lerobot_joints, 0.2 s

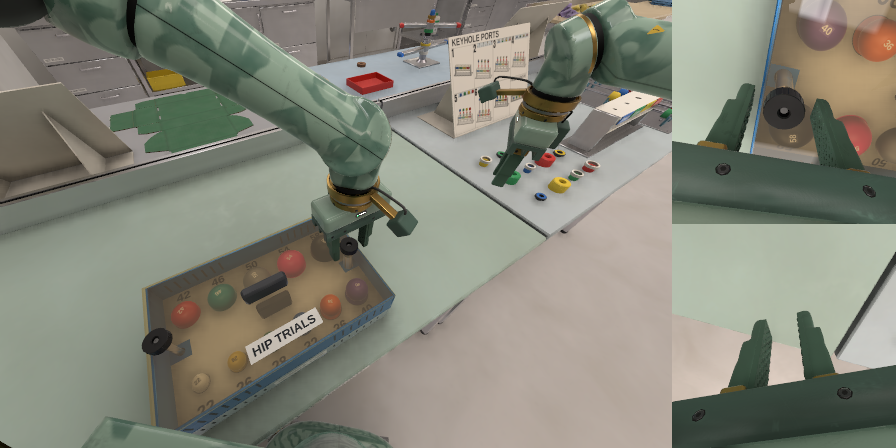R joints 119 36 -105 75 -110 107 -68, 610 -253 162, 0 -1 -100, 94 -33 0, 24. L joints 137 8 -126 108 137 -65 136, 440 23 106, 0 -1 -100, -62 78 0, 50. Torso joints 228. Base. Camera 192 11 457, 64 9 -76, 14 -99 0
{"right_j1.pos": 119.1, "right_j2.pos": 35.8, "right_j3.pos": -105.3, "right_j4.pos": 74.5, "right_j5.pos": -110.3, "right_j6.pos": 106.9, "right_j7.pos": -67.8, "right_grip.pos": 22, "left_j1.pos": 136.9, "left_j2.pos": 7.9, "left_j3.pos": -125.5, "left_j4.pos": 107.5, "left_j5.pos": 136.6, "left_j6.pos": -64.6, "left_j7.pos": 135.7, "left_grip.pos": 45, "t1.pos": 228.1, "forward.pos": 0.0, "left.pos": 0.0, "turn_left.pos": 0.0}

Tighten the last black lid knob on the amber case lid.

{"right_j1.pos": 119.1, "right_j2.pos": 35.8, "right_j3.pos": -105.3, "right_j4.pos": 74.6, "right_j5.pos": -110.3, "right_j6.pos": 106.9, "right_j7.pos": -67.8, "right_grip.pos": 22, "left_j1.pos": 136.8, "left_j2.pos": 8.0, "left_j3.pos": -125.4, "left_j4.pos": 107.6, "left_j5.pos": 136.5, "left_j6.pos": -64.7, "left_j7.pos": 135.5, "left_grip.pos": 45, "t1.pos": 228.1, "forward.pos": 0.0, "left.pos": 0.0, "turn_left.pos": 0.0}
